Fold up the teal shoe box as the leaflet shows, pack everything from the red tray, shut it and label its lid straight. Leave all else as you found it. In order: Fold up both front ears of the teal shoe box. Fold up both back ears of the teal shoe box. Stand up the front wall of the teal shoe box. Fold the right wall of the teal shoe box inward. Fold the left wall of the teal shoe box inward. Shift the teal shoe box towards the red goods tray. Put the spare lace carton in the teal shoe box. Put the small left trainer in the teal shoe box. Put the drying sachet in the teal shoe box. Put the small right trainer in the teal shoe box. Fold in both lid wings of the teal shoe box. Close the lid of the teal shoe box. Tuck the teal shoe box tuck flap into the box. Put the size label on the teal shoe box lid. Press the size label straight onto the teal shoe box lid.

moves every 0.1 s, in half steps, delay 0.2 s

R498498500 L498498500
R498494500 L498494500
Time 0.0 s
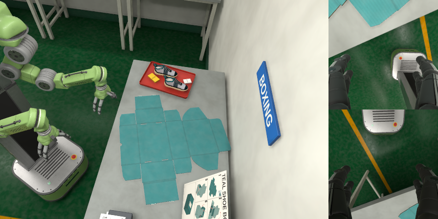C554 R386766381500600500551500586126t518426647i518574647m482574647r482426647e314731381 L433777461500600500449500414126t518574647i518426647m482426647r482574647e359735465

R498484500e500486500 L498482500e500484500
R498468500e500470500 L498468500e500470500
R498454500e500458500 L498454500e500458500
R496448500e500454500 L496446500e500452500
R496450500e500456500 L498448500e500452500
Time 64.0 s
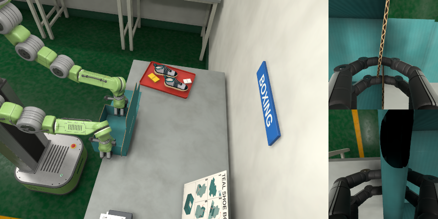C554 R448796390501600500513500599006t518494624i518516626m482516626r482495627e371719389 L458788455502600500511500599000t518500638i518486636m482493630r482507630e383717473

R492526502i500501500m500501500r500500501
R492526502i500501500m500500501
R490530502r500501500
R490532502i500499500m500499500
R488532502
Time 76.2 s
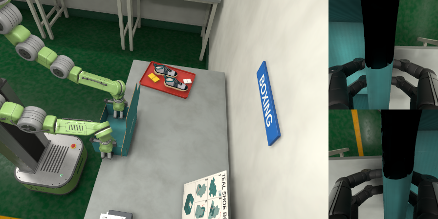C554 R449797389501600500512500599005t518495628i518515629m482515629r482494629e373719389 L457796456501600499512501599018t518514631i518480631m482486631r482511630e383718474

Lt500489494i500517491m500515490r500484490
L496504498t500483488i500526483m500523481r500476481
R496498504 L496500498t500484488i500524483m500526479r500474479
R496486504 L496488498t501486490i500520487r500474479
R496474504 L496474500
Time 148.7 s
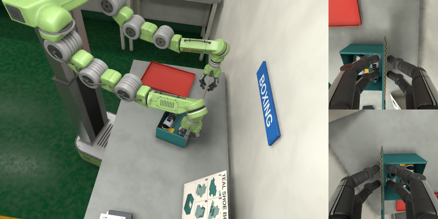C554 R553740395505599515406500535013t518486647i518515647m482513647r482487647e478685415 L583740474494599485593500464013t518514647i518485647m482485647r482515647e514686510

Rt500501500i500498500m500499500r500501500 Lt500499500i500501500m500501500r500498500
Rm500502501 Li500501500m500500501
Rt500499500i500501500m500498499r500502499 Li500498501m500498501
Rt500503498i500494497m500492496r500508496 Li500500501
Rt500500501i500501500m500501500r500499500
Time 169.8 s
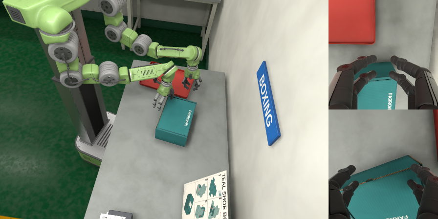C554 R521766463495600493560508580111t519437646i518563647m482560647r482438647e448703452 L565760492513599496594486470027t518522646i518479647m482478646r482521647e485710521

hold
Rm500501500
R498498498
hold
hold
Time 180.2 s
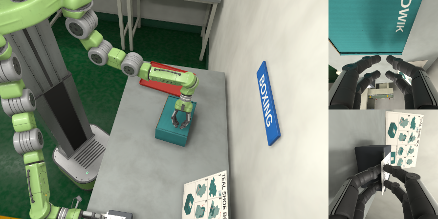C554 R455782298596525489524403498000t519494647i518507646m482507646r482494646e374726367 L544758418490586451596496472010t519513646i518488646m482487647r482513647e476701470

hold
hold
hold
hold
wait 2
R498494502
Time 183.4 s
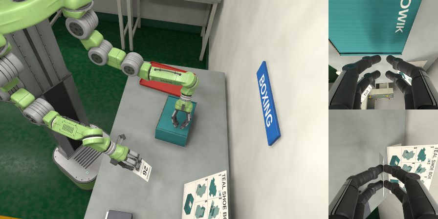C554 R495748358570570485568428486000t519495646i518506646m482506646r482494645e380714398 L544759418490586451596496472010t519513646i518488646m482487647r482513647e476701470

R558498595500504500500r500510495
R558498595
R558498595500502498500
R558498593502504498500
R556498593
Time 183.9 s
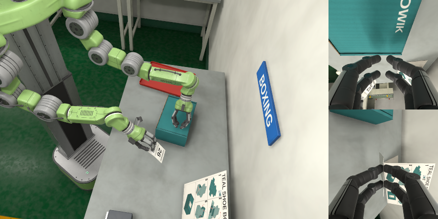C554 R509748381570570483568428485000t519495646i518506646m482506646r482494645e388713402 L544759418490586451596496472010t519513646i518488646m482487647r482513647e476701470

R554498589500502500500
R544498575500502500500
R529498551
R515498528
R504498510
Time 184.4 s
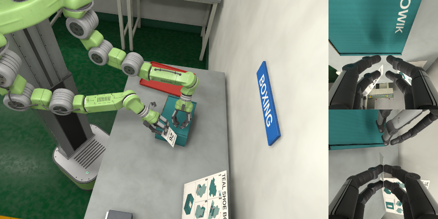C554 R524749403569570481567428482000t519495646i518506646m482506646r482494645e402709409 L544759418490586451596496472010t519513646i518488646m482487647r482513647e476701470

hold
hold
hold
R496498500
Rt500510495r499510496
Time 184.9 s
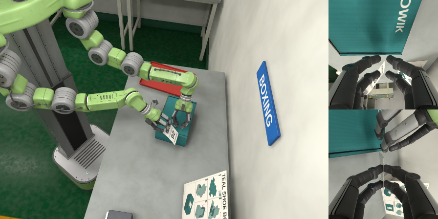C554 R525749405569570482567428482000t519495646i518506646m482506646r482494645e405708410 L544759418489586451596496472010t519513646i518488646m482487647r482513647e476701470

B498506499
B494518499
B490531498
B487541497
B485548497
B484552497
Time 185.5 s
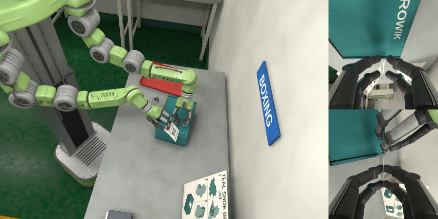C554 R527749412569570482567428481000t519495646i518507646m482506646r482494646e406708417 L546758424490587451596496472010t519513646i518488646m482487647r482513647e478701476

B485551497
R498500494500502500500 B486546497
B488538497
B491527498
B496515499
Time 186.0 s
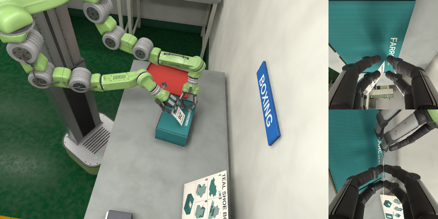C554 R537749440569570479567428481000t519495646i518507646m482506646r482494646e416708446 L556759452488586451596496471010t519513646i518488646m482487647r482513647e488701504

hold
hold
hold
hold
hold
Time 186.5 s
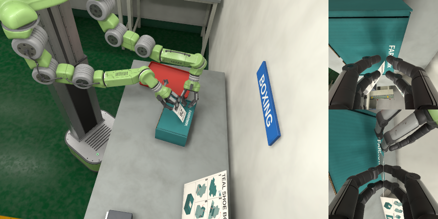C554 R538749441569570480567428480000t519495646i518507646m482506646r482494646e417708449 L557759453489587451595496470010t519513646i518488646m482487647r482513647e490701507

hold
hold
hold
R496498496
hold
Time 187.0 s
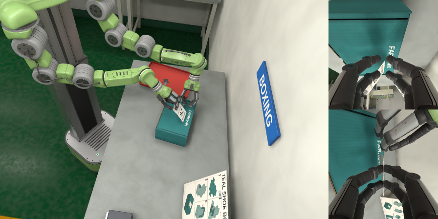C554 R538749443569570479567428481000t519495646i518507646m482506646r482494646e417708449 L557759455489586451595496471010t519513646i518488646m482487647r482513647e490701508

R496500498
R498510500
R498522498500500502500
R496530498500498502500
R492534496i499486493m499487493r499509496 L496498498
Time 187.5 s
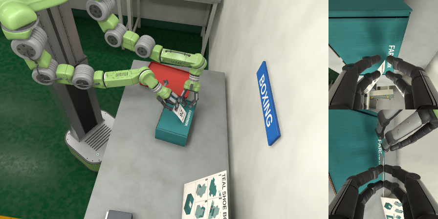C554 R538751442568570480567429481000t519495646i518507646m482506646r482494646e418708449 L557759455489586451595496471010t519513646i518488646m482487647r482513647e490701508

R486536498 L492502486498500500500
R482532502502500500500 L487506472496500500500
R482530504 L481512450494498502500
R486530502 L476518431490496502500
R490526502 L476524431490496502500
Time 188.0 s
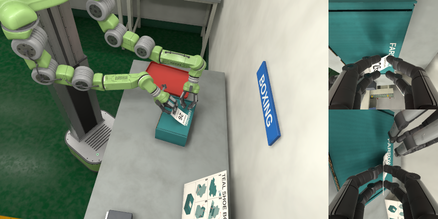C554 R536759442568571481568429480000t519495646i518507646m482505646r482494646e416711449 L556760451488585449596496471010t519513646i518488646m482487647r482513647e489702507

R492520502 L481526444492498502500
R494512500 L487526466
L489526480
L494522492
L494520494
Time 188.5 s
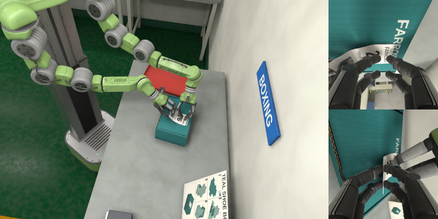C554 R534765442568571481568429480000t519495646i518507646m482505646r482494646e414713449 L552767436487582444596496473010t519513646i518488646m482487647r482513647e489704502

hold
Lt500501501i500500501
hold
hold
Rt500508496i499489495m499490495r499507497 L492516498
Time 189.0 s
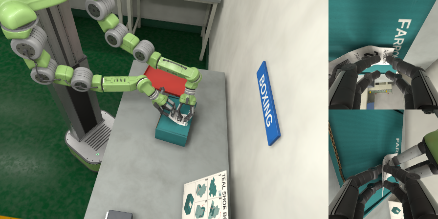C554 R534765443568571480568429481000t519495646i518506646m482506646r482494646e415713449 L552768436488582444596495473009t518512646i518487646m482487647r482513647e489705501

Rt500503499i500496499m500497499r500502500 Li500501502
R496496500t500499500i500501500m500501500r500499500 Lt500502502
Ri500501500m500501500
Rt500498500i500502500m500502500r500498500 Lt500502501
Rt500498500i500503500m500503500r500498500 Lt501503501
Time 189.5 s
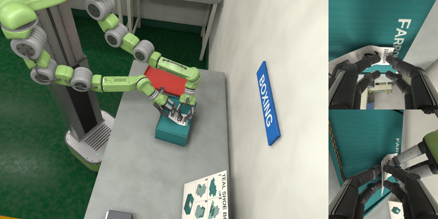C554 R534765443568571481568429481000t519493647i518508646m482507646r482492646e415713449 L552768436488582444596495473009t518512647i518487646m482487647r482513647e489705501

Rt500494500i500506500m500506500r500494500
Rt500488499i500510500m500510500r500488499
Rt500487499r500487499
Rt500490498m500507500r500488499 Li500499502
Rt500494498r500491499 Lt500504501
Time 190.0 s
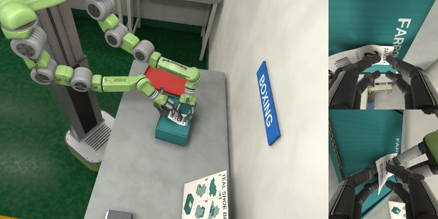C554 R534765443568571481568429480015t519484647i518515646m482514646r482484647e415713449 L552768435488582444596495473009t518512646i518487646m482487647r482513647e489705501

Rt500497499
Rt500502499i500496499m500496499r500503499
Rt500508499i500491497m500490497r500512497
Rt500511498i500485495m500485495r500517496
Rt500509498 Lt501503501
